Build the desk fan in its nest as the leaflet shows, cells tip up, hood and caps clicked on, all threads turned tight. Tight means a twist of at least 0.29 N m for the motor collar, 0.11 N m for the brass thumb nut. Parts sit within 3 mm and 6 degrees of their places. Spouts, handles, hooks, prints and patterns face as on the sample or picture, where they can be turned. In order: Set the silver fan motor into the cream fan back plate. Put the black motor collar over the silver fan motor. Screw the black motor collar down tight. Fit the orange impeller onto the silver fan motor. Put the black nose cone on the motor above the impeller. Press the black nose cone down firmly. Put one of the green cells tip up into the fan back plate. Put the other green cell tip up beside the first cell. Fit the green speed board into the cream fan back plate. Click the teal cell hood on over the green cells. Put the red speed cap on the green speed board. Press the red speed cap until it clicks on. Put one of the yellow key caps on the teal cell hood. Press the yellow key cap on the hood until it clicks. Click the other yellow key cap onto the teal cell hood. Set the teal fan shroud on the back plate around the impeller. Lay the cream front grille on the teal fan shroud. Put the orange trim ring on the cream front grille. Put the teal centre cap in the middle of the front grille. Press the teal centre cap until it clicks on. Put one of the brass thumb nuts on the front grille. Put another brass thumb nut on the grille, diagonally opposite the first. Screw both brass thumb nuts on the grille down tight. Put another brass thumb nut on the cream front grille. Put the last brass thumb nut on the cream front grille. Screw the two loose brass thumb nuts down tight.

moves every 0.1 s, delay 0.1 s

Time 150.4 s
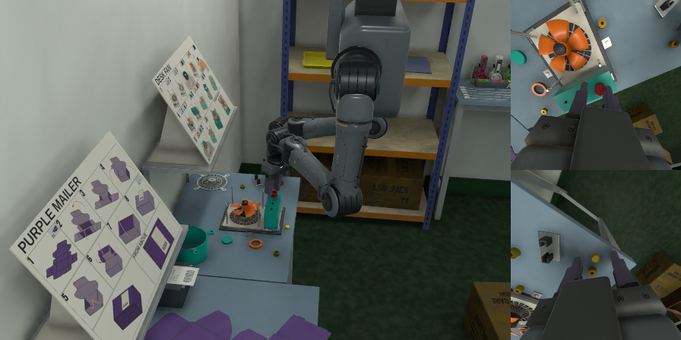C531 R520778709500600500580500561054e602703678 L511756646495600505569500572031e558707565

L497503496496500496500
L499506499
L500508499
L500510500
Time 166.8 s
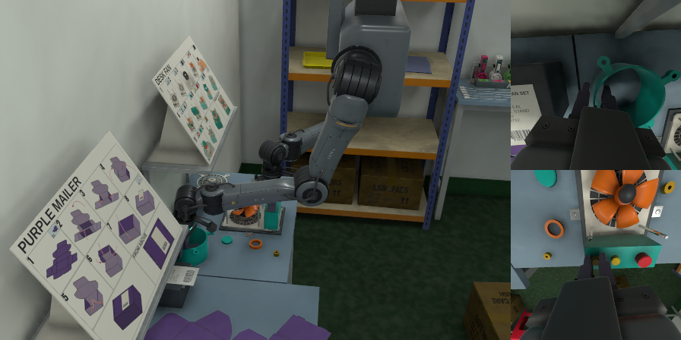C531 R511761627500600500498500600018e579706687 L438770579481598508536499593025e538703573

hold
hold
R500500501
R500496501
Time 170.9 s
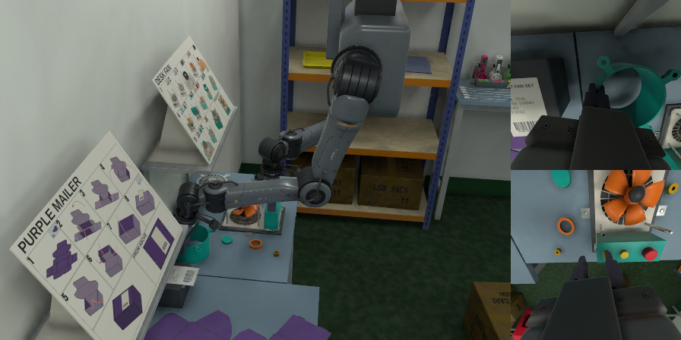C531 R510752623499600499497501600035e576706685 L442765578480598507535500594004e544704573

R477490527500497503500 L546480494501496499500
R472505537500496503500 L548478501501496499500
R473513542500496503500 L545475512501496499500
R478518543500497503500 L539473523502495499500
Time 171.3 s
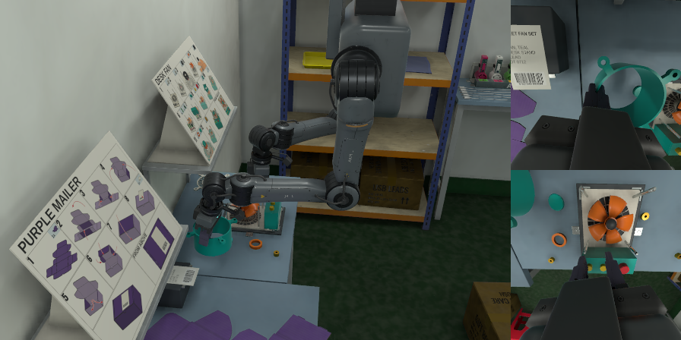C531 R498752637495600498492502600035e577706687 L463755579480598507530499596004e564706572

R483519545501497503500 L530474534502495500500
R486519547501497503500 L523475543502496500500
R487519547501497503500 L518478548501496499500
R488518546501497503500 L514481551501496499500
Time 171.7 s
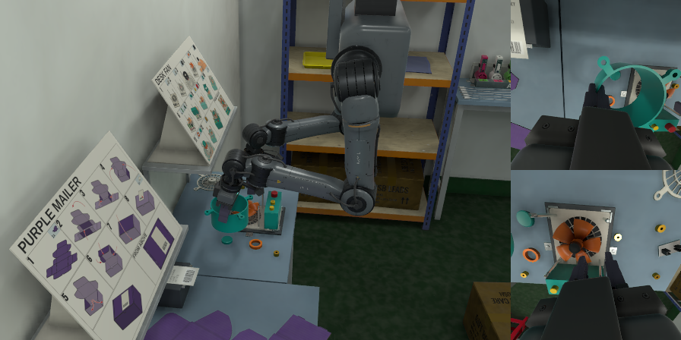C531 R492761658491600498487500599035e581706690 L474744596480598508522497597004e569706563

R487516546500497503500 L514486552501496499500
R485515547500497503500 L516492553500496500500
R482514546501497503500 L518499551498496500500
R476511544500497503500 L518506544498496500500
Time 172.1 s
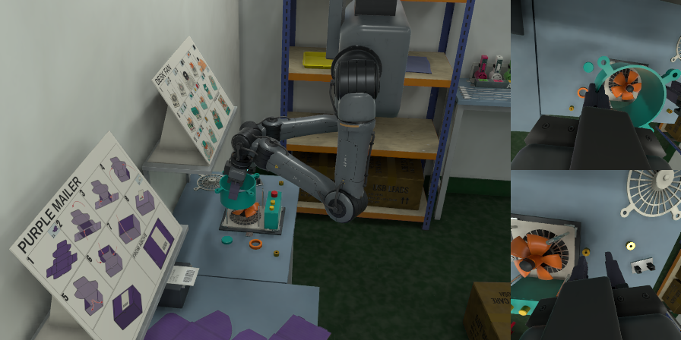C531 R485768678487599498482499598035e581706690 L481740619480598505516498599004e556706555

R470508541500497503500 L514515531498497500500
R466506537500498503500 L508522518
R462504534499498503500 L503525507
R459502529498497503500 L501523502
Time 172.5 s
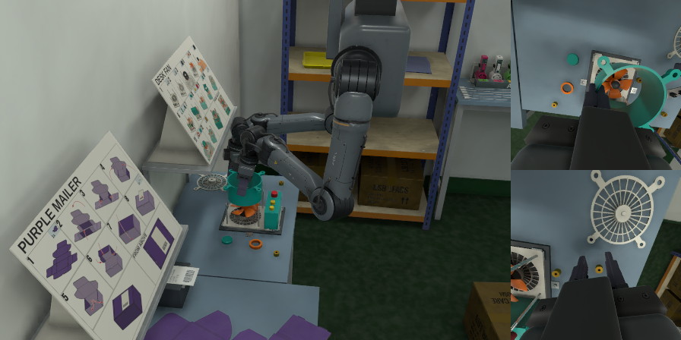C531 R470771695483599496478500598035e568706690 L486749628480598503514500599004e552705556

R460502524499498503500 L500516500
R465502519499499502500 L499509500
R476504512499499501500 L500506500
R487506506500499501500 L500505500
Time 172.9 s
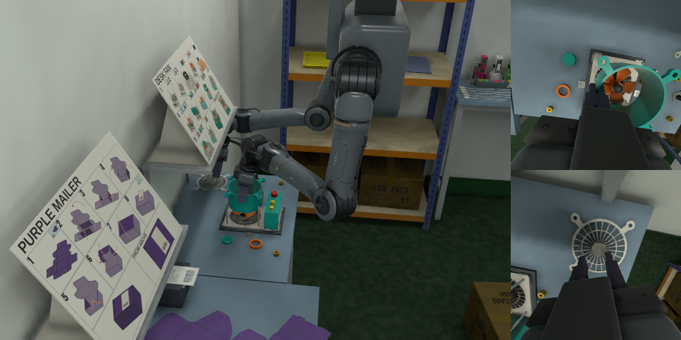C531 R454772704481598493475502597035e552702694 L485754628480598503514500599004e553706556

R496508502
R499506501
R500503500 L500500500
hold
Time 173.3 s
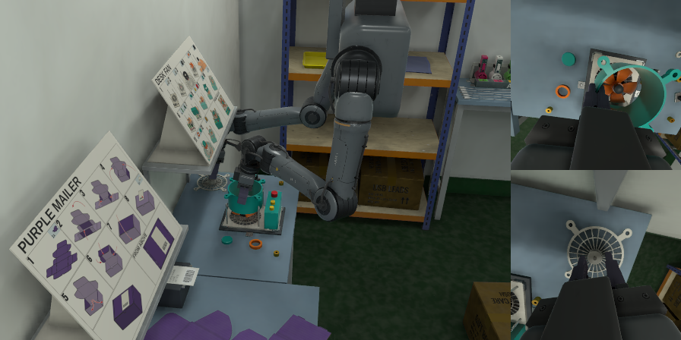C531 R453775704480598494475501597035e551701695 L486755628480598503514500599004e553706557

hold
hold
R500500500500500500504
hold
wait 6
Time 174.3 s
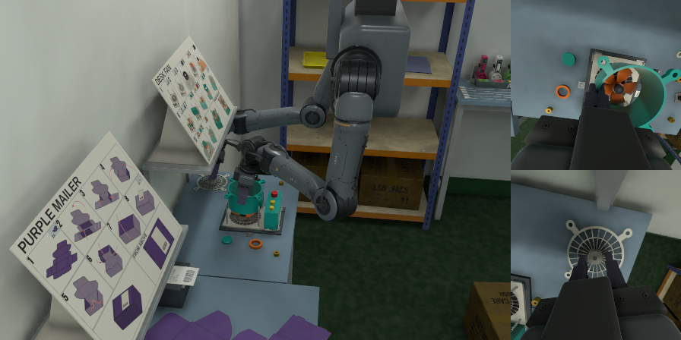C531 R453775704480598494475501597039e551701695 L486755628480598503514500599004e553706557

hold
R500501499 L500500500
R499503497 L499501499500501500500
R499506497 L499505499
R500507499 L499510499
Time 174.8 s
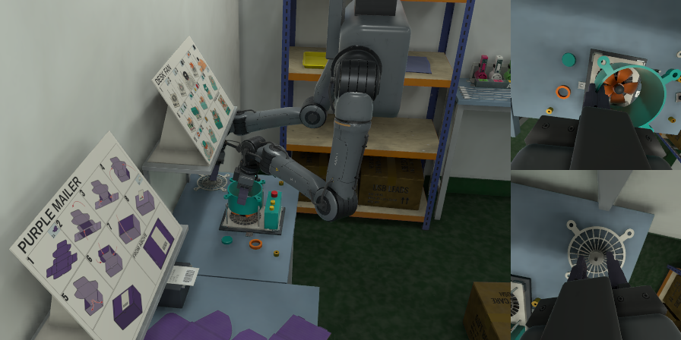C531 R453776703480598494475501597039e550701695 L485756628480598503515500599004e554706557

R501508500 L500514500
R500508500 L501515500
R499506500 L500514500
R500504500 L499511500
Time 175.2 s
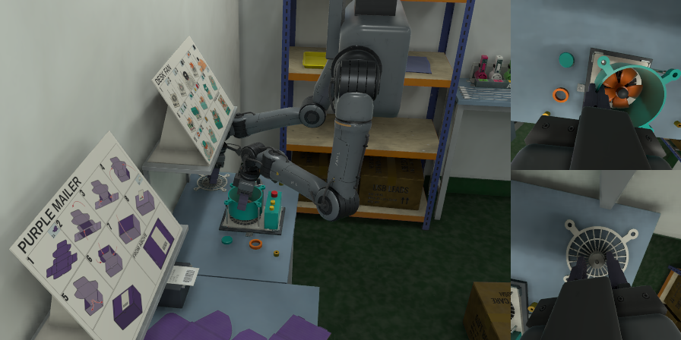C531 R453780703480598494475501597039e550701696 L485762628480598503515500599004e555706558

L500509500
L500508500
L500508500
L500507500
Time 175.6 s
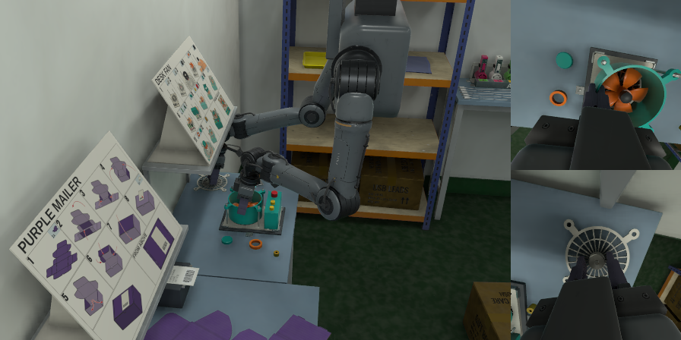C531 R453780703480598494475501597039e550701696 L485766628480598503515500599004e555706558

L500504500
hold
hold
R500500500500500500493 L500502500500500500516
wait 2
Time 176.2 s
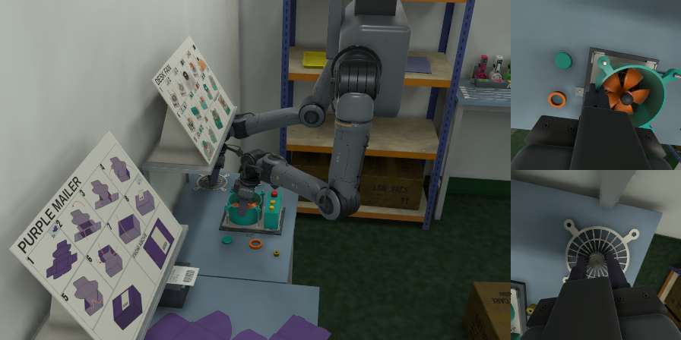C531 R453780703480598494475501597039e550701696 L485767628479598503515500599004e556706559

hold
L501502503
R500500501500500500493
hold
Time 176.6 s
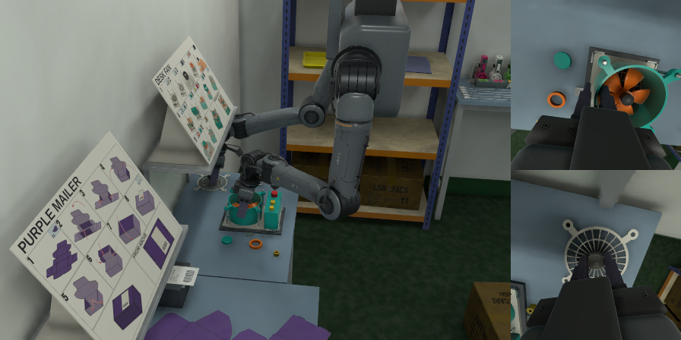C531 R453780703480598494475501597029e550701696 L485767628480598503515500599020e556706559

R500500499500500500493
R500500500
hold
R500498500 L500498500
R501493499 L500494500
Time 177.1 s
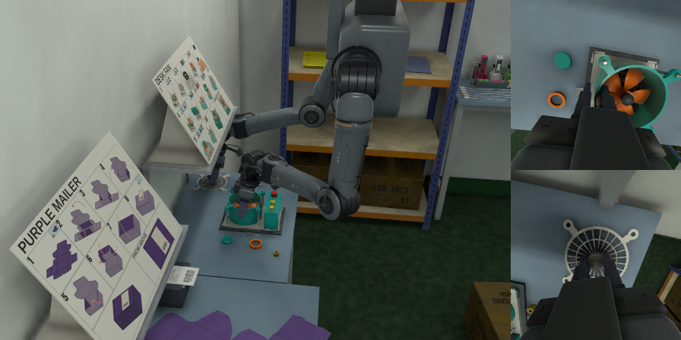C531 R453780703480598494475501597028e550701696 L485767628479598503515500599020e556706559

R506488496 L500488500
R519486489500501500500 L500480499
R531486481 L501474497
R539486474500501500500 L506470490499503500500
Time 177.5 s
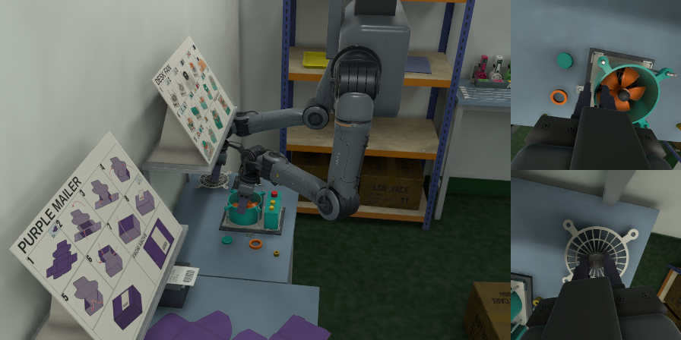C531 R459774700480598494476501597028e560704692 L485760628479598503515500599020e555706557

R540484472500501500500 L510473481499506500500
R539480471500501500500 L516487469500509500500
R535475471500502499500 L522499461500511500500
R527469471 L524504457500511500500
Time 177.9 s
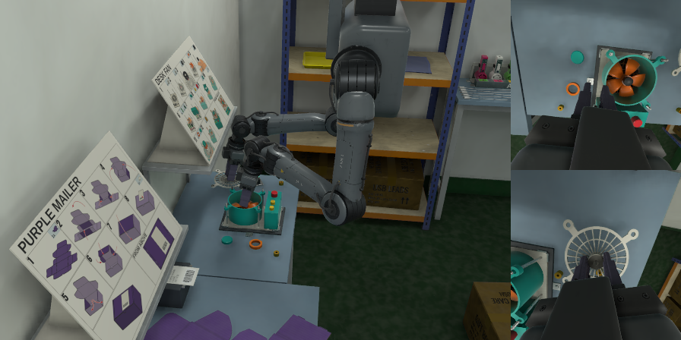C531 R476766688479598495477500597028e579707687 L491752618480598505525500597020e566704548

R518465468500501500500 L521503458500510500500
R511468463500502500500 L519500463500507501500
R507475457 L516498470500504501500
R505483451499501500500 L510497479499502500500
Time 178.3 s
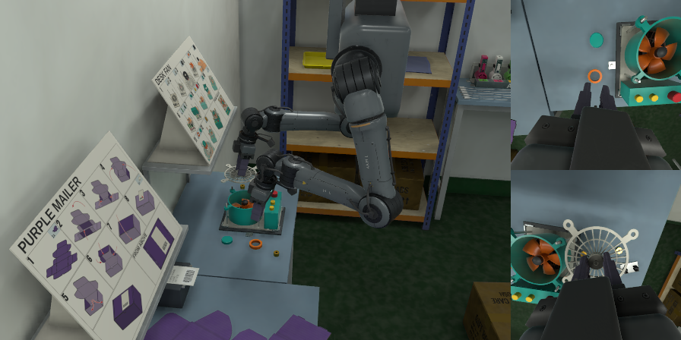C531 R484752673479598496480500598028e584706687 L501752600480598508538500593020e588699545

R505491450 L505498488
R505498451500501500500 L502499495
R506503455
R504507466 L500500500
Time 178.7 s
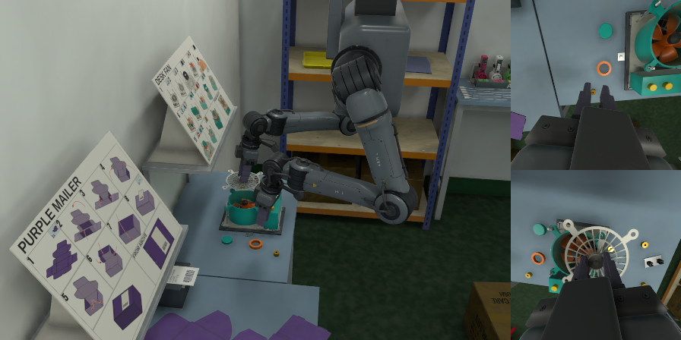C531 R487749651479598496482500598028e578706693 L503751596480598508539501592020e591698544

R502509478499500500500
R501509491 L500500500
R501507498
R500506500
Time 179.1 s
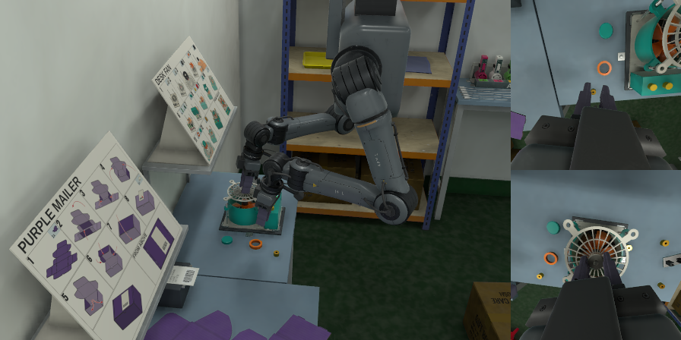C531 R488752643479598496482501598028e576706693 L503751596480598507539501592020e591698544

R500505500
hold
hold
hold
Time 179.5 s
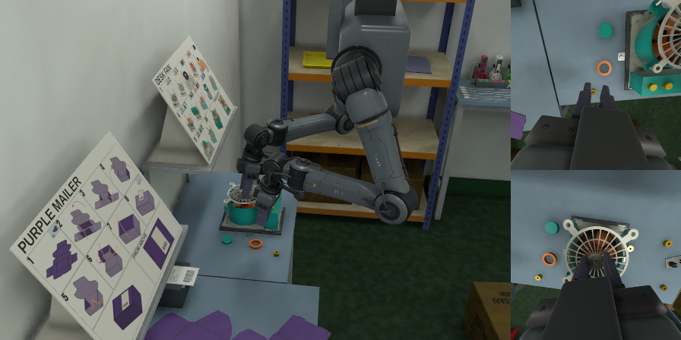C531 R488754643479598495482501598028e576706693 L503751596480598508539501592020e591698544

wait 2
R500501499
R500502498
R500504499
R500506500
R500508500
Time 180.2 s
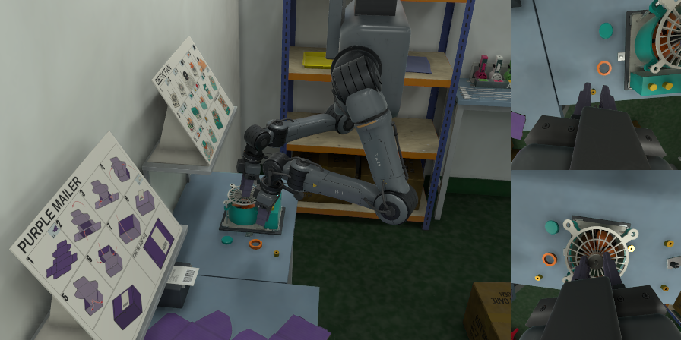C531 R488755642479598496482501598028e575706693 L503751596480598508539501592020e591698544

R500508500
R500508500
R500507500
hold
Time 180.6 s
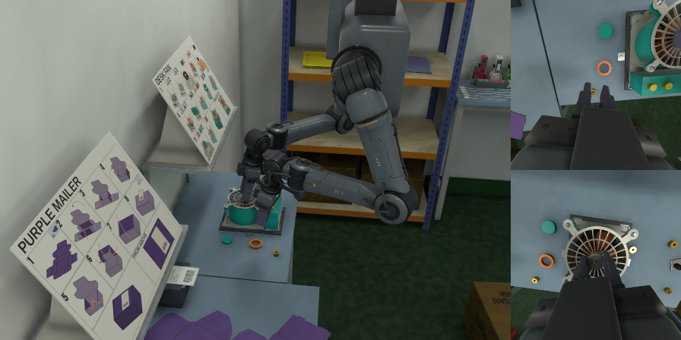C531 R488759642479598496482501598028e575706694 L503751596480598508539501592020e591698544

hold
R500501501500500500510 L500500500500500500533
R500501500500499500508
hold
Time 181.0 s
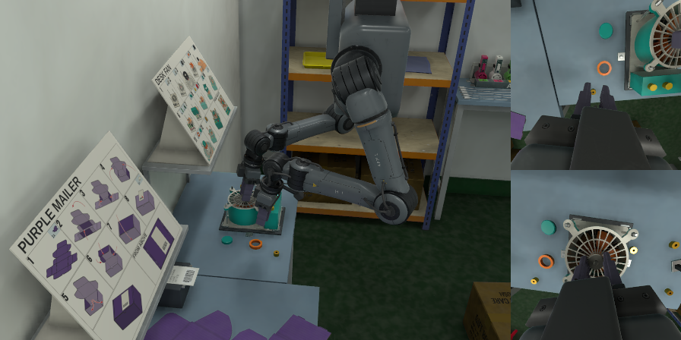C531 R488759642479598495482501598028e575706694 L503751596480598508539501592021e591698544

hold
hold
hold
R500499500 L500499500
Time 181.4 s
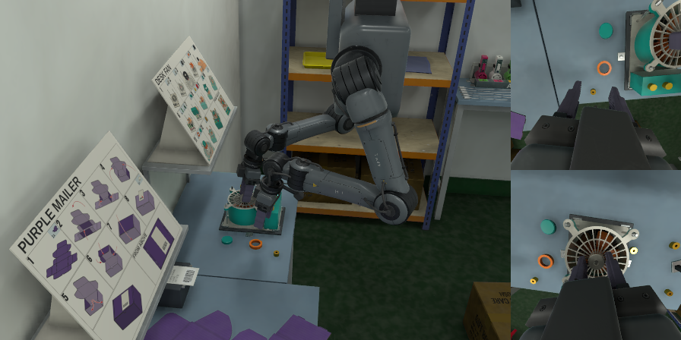C531 R488760642479598495481501598036e575706694 L503751596480598508539501592053e591698545

R500494500 L500494500
R500488501 L499491502
R500478502 L496499507500501500500
R502471506500501500500 L492513512500502500500
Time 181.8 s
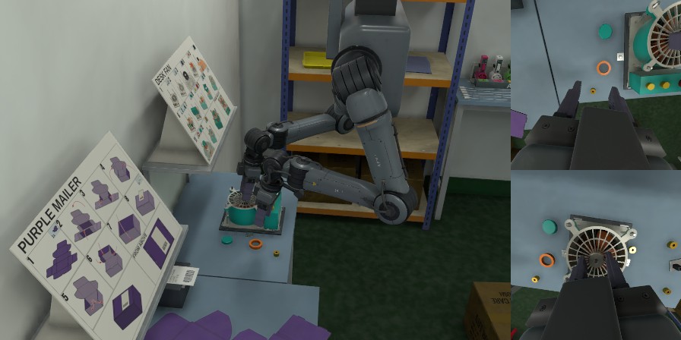C531 R488756642479598495481501598036e576706693 L503749596480598508539501592053e590699544

R506472520 L489530516500503500500
R510478536500502500500 L490542517501503499500
R514486546 L493545514501502499500
R515492549501502500500 L496542509500502500500
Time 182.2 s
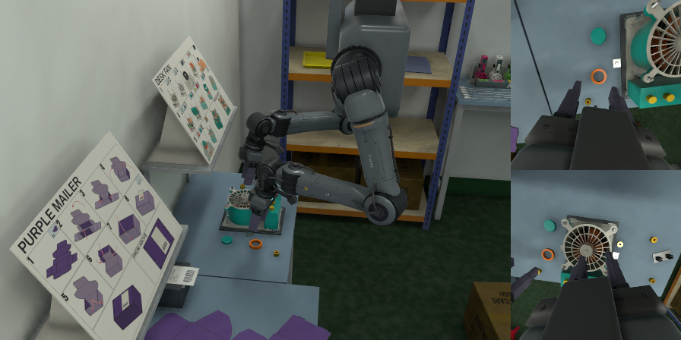C531 R491744654479598495483501599036e586706692 L498764603481598509542500591053e584702550

R514495548501503500500 L497531503
R513495548 L499520501
R512493544501502500500 L501512501
R511492538e513495476 L501508500
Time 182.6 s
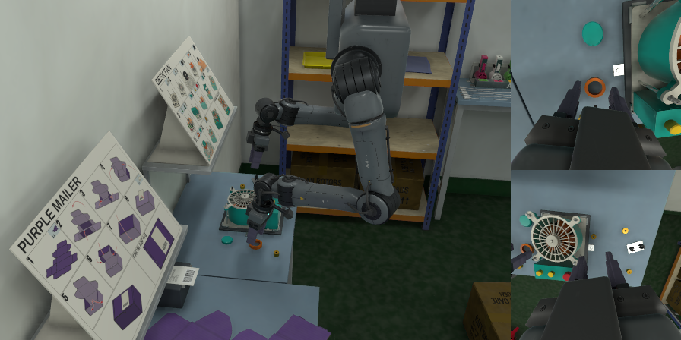C531 R497742675479598496486501599036e598704686 L497776605481598509544500590053e581703551

R507493527e506496478 L499504499
R504495516e502498488
R502498507e501500498 L500500500
Re500500501
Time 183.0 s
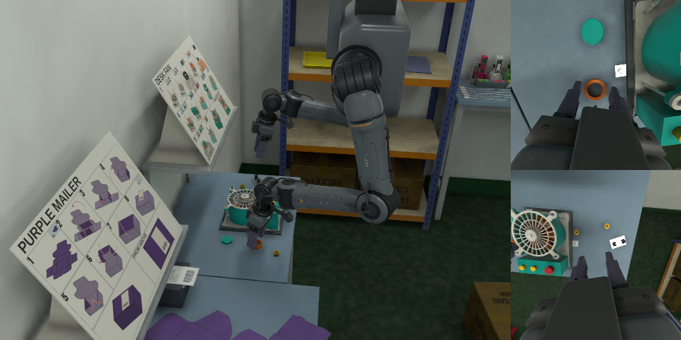C531 R500739686479598497487500599036e600703679 L497778604481598509544500590053e581703552

R500500500
R499500500
hold
hold
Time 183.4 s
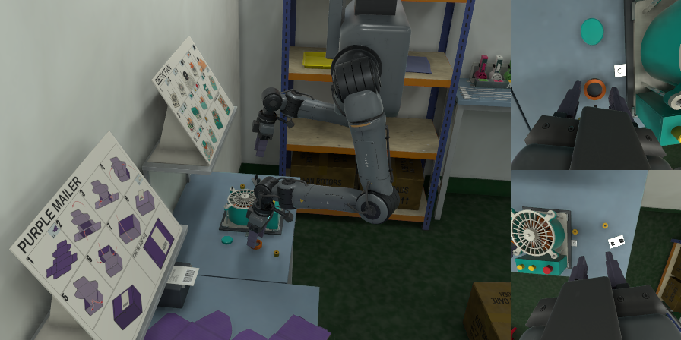C531 R500739686479598497487500599036e600703679 L497778605481598509544500590053e581703552

L500502499
L500504499
L500506500
L500507500
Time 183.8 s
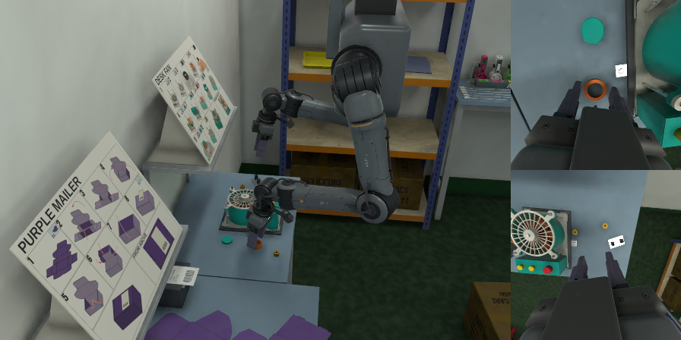C531 R500739686479598497487500599036e600703679 L497779604481598509544500590053e581703552

L500505500
L500503500
hold
hold
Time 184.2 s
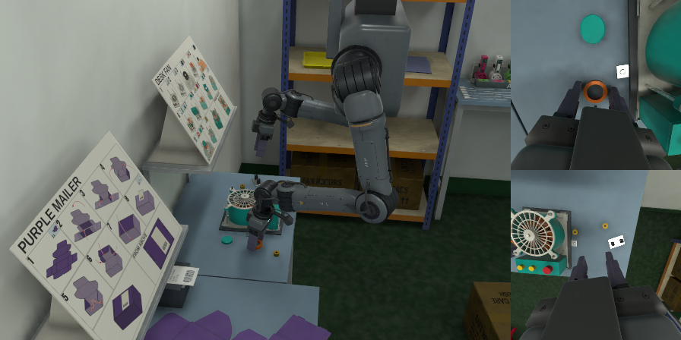C531 R500739686479598497487500599036e600703679 L497781604481598509544500590053e581703552

hold
L500500500500500500493
hold
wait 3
L500500500500500500493
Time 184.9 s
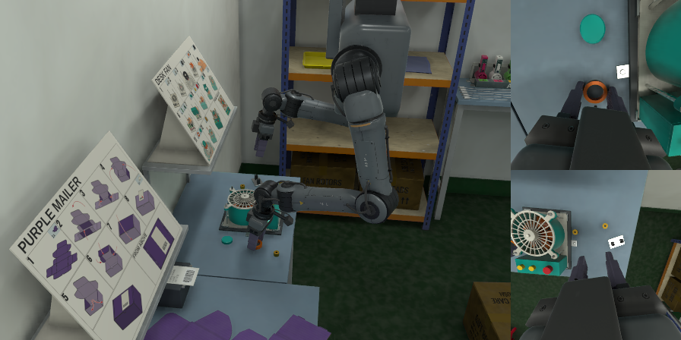C531 R500739686479598497487500599036e600703679 L497781604481598509544500590046e581703552

hold
L500500500500500500493
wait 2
L500496500
L500490500
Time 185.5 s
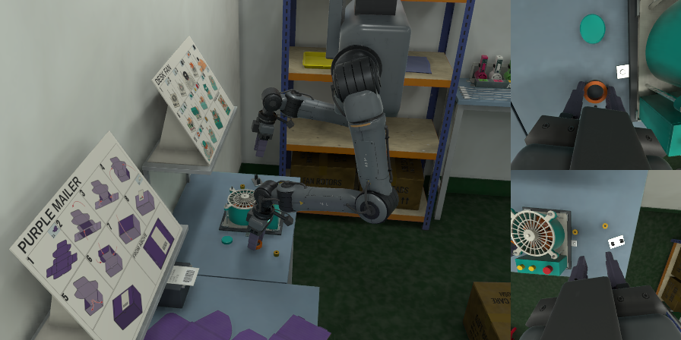C531 R500739686479598497487500599036e600703679 L497780604481598509544500590042e581703552

L499479503
L497467508
L493459517
L489458527
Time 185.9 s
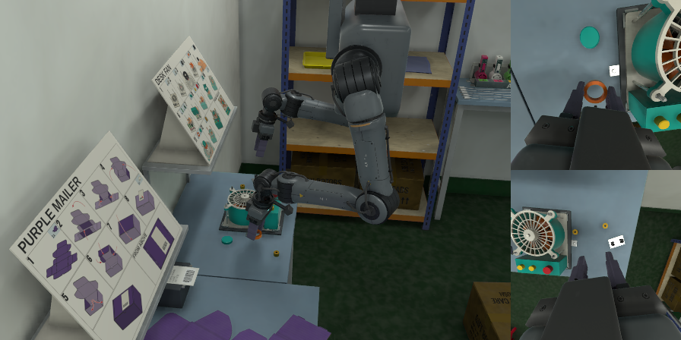C531 R500739686479598497487500599036e600703679 L495764610481598509544500590042e579703551

L487462536
L487467542
L489476546
L491486550
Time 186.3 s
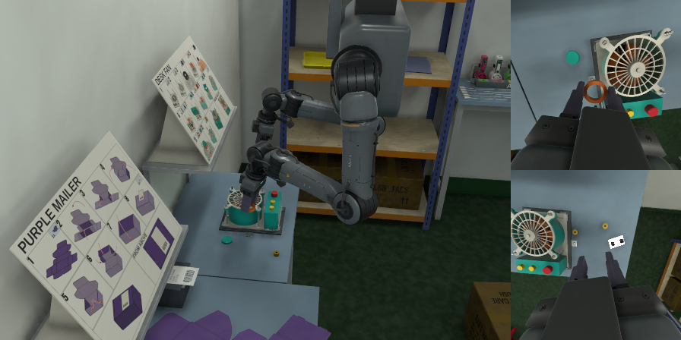C531 R500739686479598497487500599036e600703679 L490752629481598509543501590042e562705555

L494494547
L496500537
L497505523
L499507510
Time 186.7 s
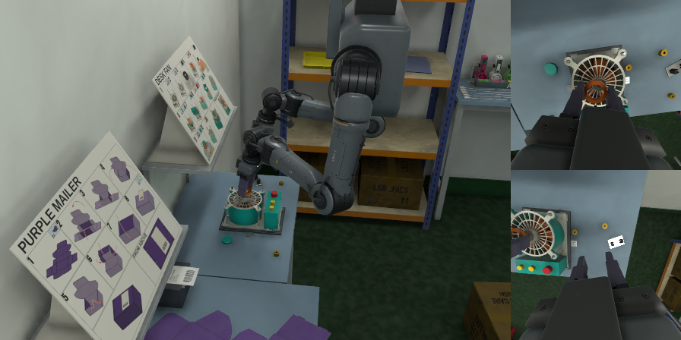C531 R500739686479598498487500599036e600703679 L488752642481598509544500590042e551706565

L500507502
L500506499
L500505499
L500502500
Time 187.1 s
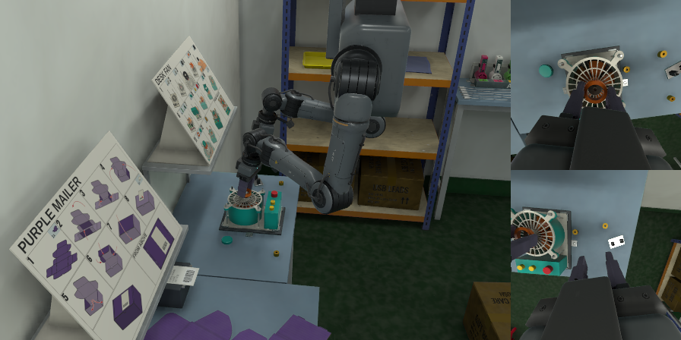C531 R500739686479598497487500599036e600703679 L488755643481598509544500590042e552706566

hold
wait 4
L499501499
L499504499
L500506500
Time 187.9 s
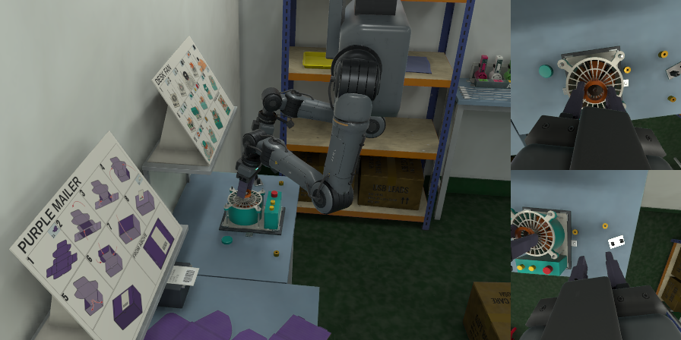C531 R500739686479598497487500599036e600703679 L487755643481598509544500590042e552706566

L500507501
L500507500
L500507500
L500506500
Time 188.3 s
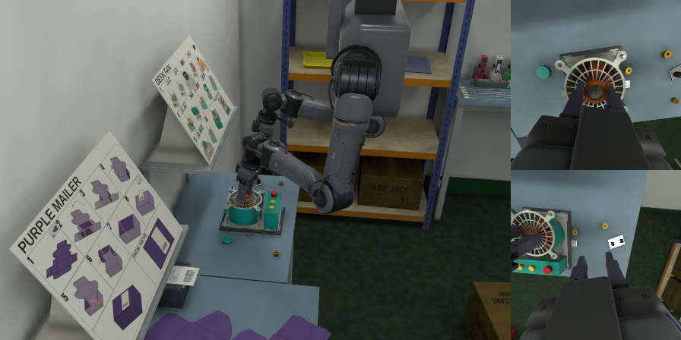C531 R500739686479598497487500599036e600703679 L487758643481598509544500590042e553706566

L500504500
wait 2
L500501499500500500510
L500501499500500500508
hold
